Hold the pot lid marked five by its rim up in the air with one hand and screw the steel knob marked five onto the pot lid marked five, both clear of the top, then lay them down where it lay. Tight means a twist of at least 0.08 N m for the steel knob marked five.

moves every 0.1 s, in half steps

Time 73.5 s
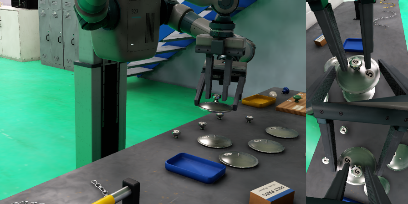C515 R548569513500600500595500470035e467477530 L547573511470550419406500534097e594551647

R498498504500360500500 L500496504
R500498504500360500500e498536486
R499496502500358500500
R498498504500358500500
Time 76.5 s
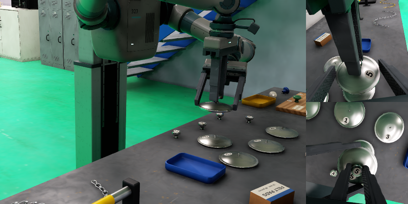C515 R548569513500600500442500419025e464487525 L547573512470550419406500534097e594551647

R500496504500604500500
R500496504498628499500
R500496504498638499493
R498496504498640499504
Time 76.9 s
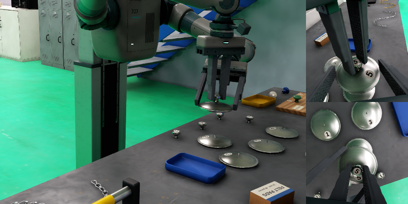C515 R548569514500600500406500465025e465484527 L547573512470550419406500534097e594551647

R498498504500642500500
R499498502500642500500
R499498502501642503500
R499496502501640503500
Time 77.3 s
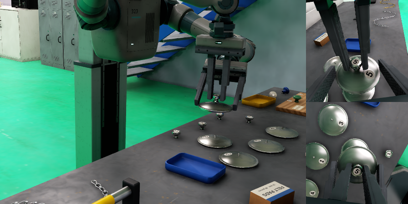C515 R548569513500600500414500550025e466480528 L547573512470550419406500534097e594551647

R498496504501640503500
R498496504499640502500
R498496504499640502500
R498496504500640500500
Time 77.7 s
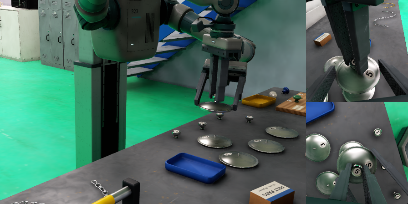C515 R548569513500600500474500597025e468475531 L547573512470550419406500534097e594551647

R498496504500640500500
R498498504500642500500e515488510
R498496504500642500500e514498504
R498498504502642501500e509506500
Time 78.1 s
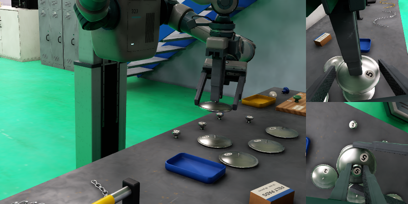C515 R548569513500600500541500591025e470471533 L547573512470550419406500534097e594551647

R498498504502640501500e507508499
R498498504500640500500e507506499
R500496504500640500500e505508498
R500496504500640500500e505506498
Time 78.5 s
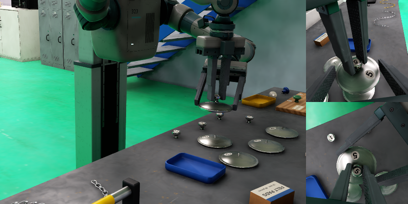C515 R548569513500600500596500526025e470471533 L547573512470550419406500534097e594551647

R498496504500640500500e507506499
R498498504500642500500e507506499
R498498504500642500500e507506499
R498498504500642500500e510508498
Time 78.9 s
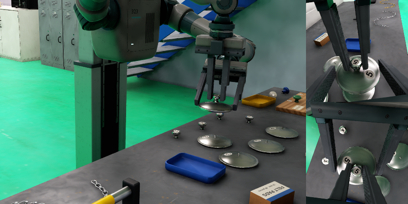C515 R548569513501600500587499450025e469471533 L547573512470550419406500534097e594551647

R498496504502640501500e510508498
R498496504502640501500e510508498
R498496504502618501500e510508498
R498498504500576500500
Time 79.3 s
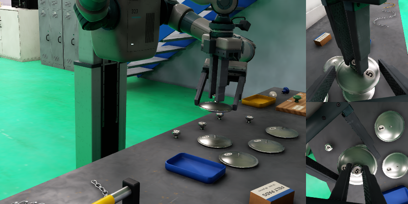C515 R548569513501600500532500405025e470471533 L547573512470550419406500534097e594551647

hold
hold
hold
hold
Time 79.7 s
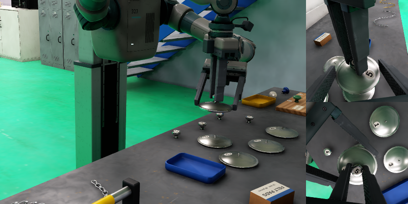C515 R548569513501600500523500403025e469471533 L547573512470550419406500534097e594551647

R500496504499456502510
R500496504499414502500
R500498504499376502500
R499498502502364501500
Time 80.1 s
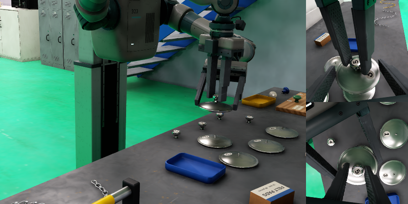C515 R548569514500600499563499423035e469473532 L547573512470550419406500534097e594551647

R499498502502360501500
R499498502500360500500e493540481
R500498504500360500500
R500498504500360500500
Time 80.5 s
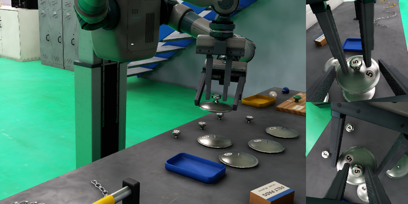C515 R548569514500600500599500490035e466478529 L547573512470550419406500534097e594551647

R500496504500360500500
R499496502500358500500
R499498502500358500500e500534487
R499498502500358500500
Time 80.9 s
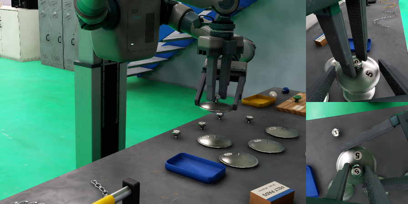C515 R548569513500600500578500563035e465482527 L547573512470550419406500534097e594551647

R498498504500360500500
R498498504500360500500
R498498504500360500500
R500498504500360500500
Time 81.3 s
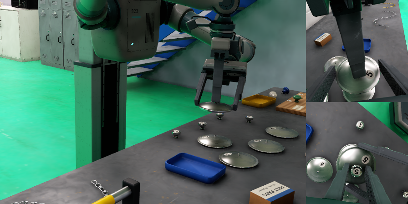C515 R548569514500600501510499599035e464486526 L547573512470550419406500534097e594551647

R501496503500360500500
R501496503500358500500e506506501
R499498502498358499500
R499498502498358499500e508500502
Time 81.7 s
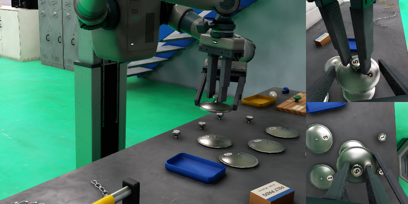C515 R548569513500600500437500578035e464487526 L547573512470550419406500534097e594551647

R498498504500360500500
R498496504500360500500e506502501
R500498504500360500500
R501498503500358500500e506502501
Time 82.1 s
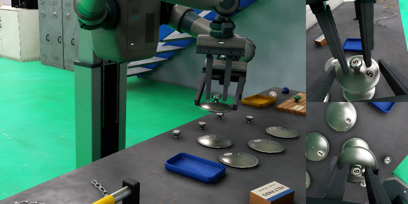C515 R548569513500600500402500520035e464487526 L547573512470550419406500534097e594551647

R501498503500358500500
R499496502500358500500e506502501
R498496504500360500500
R498496504500366500500e504500502
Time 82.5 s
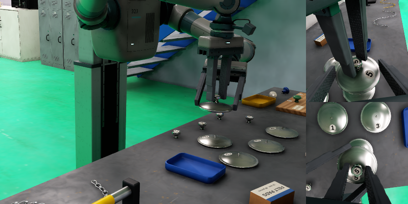C515 R548569513500600500422500437035e464487525 L547573512470550419406500534097e594551647

R500498504500404500500
R501498503500446500500
hold
hold
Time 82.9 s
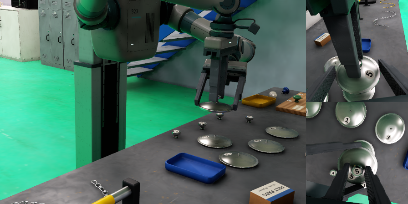C515 R548569513500600500447500415035e465487526 L547573512470550419406500534097e594551647

hold
hold
R498498504500544500485
R498498504500586500500
R498496504498622499500
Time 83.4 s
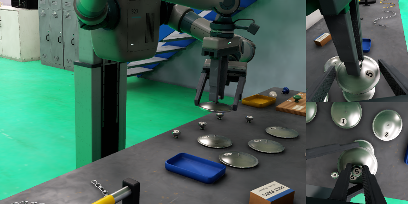C515 R548569513500600500433500426025e465486526 L547573512470550419406500534097e594551647

R498496504498636499500
R500496504498640499493
R498498504500642500504
R498498504500642500500
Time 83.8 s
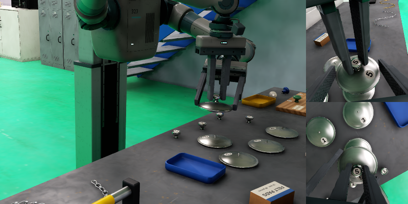C515 R548569514501600500400501493025e465482527 L547573512470550419406500534097e594551647

R498498504501640503500
R498496504501640503500e519484511
R498496504501640503500
R498498504499642502500
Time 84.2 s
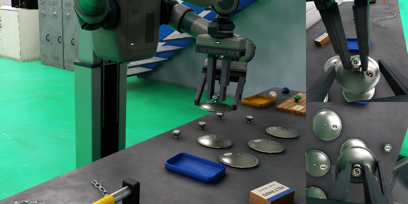C515 R548569514500600500424500565025e467478529 L547573512470550419406500534097e594551647

R498498504499642502500
R498498504499642502500
R500496504500640500500
R498496504500640500500e520480514
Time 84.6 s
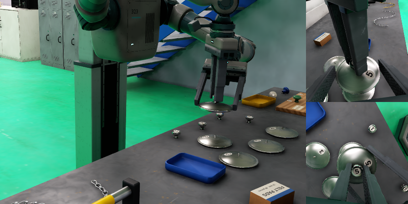C515 R548569513500600500483500599025e469473532 L547573512470550419406500534097e594551647

R498496504500640500500e514492507
R498498504502642501500e510500502
R498498504502642501500e509506500
R499498502500642500500e507508499
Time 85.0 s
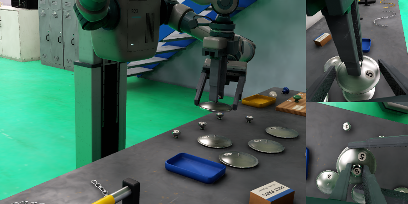C515 R548569514500600500558500582025e470471533 L547573512470550419406500534097e594551647

R501498503500640500500e505508498
R500498504500640500500e505506498
R498498504500640500500e507506499
R498498504500642500500e507506499
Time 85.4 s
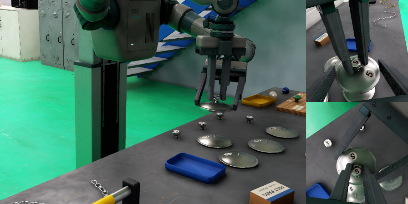C515 R548569513500600500599500517025e470471533 L547573512470550419406500534097e594551647

R498498504500642500500e507506499
R499496502500642500500e507506499
R498496504499642502500e509506500
R498498504499640502500e509506500
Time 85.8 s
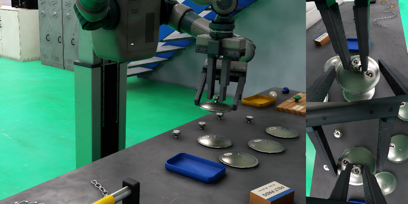C515 R548569513501600500575499434025e469471533 L547573512470550419406500534097e594551647

R498498504499634502500e510508498
R498498504500598500500
hold
hold
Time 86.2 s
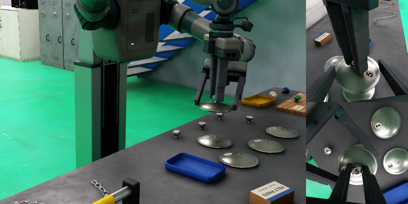C515 R548569513500600499525499403025e470471533 L547573512470550419406500534097e594551647

hold
hold
hold
R500498504502456501510
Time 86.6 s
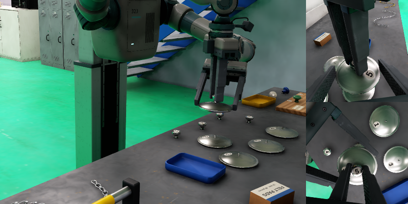C515 R548569513500600499523499403025e470471533 L547573512470550419406500534097e594551647

R500498504502412501500
R498498504502376501500
R498498504500364500500
R498496504500360500500
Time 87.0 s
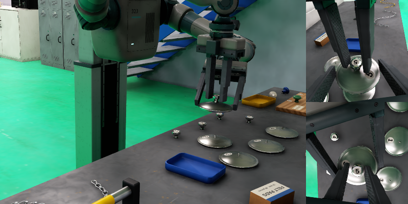C515 R548569513500600500577500436035e468475531 L547573511470550419406500534097e594551647

R501496503500360500500
R501496503500358500500e497540483
R501498503500358500500
R498498504500358500500
